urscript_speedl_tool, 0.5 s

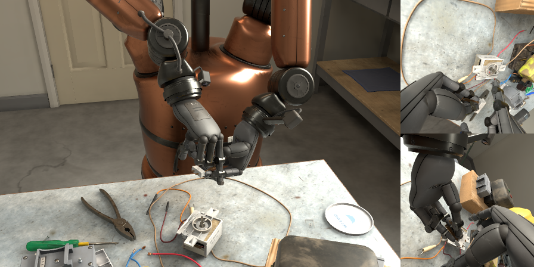R -1 412 578, -12 98 -13, 65 -2 -76, 61, tips 12 -10 103, 13 89 104, 6 37 63, -8 34 56. L 8 422 584, -86 0 -51, -1 -100 1, 0, tips 13 -34 104, 20 -43 106, 6 -43 105, -8 -36 47. Camera 519, 0 51 86, 100 0 0

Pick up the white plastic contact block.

speedl(in_tool([-0.018, 0.001, -0.012, 0.00, 0.00, 0.00]), a=5) # right
rq_move(143) # right
set_thumb([0.001, 0.039, -0.024]) # right
set_index([0.000, -0.035, -0.019]) # right
set_middle([0.000, 0.000, 0.000]) # right
set_ring([0.000, 0.000, 0.000]) # right
speedl(in_tool([-0.006, -0.002, -0.047, 0.00, -0.06, 0.06]), a=5) # left
rq_move(255) # left
set_thumb([0.000, 0.004, 0.002]) # left
set_index([0.000, -0.002, 0.001]) # left
set_middle([-0.001, -0.002, 0.002]) # left
set_ring([0.000, 0.000, 0.002]) # left
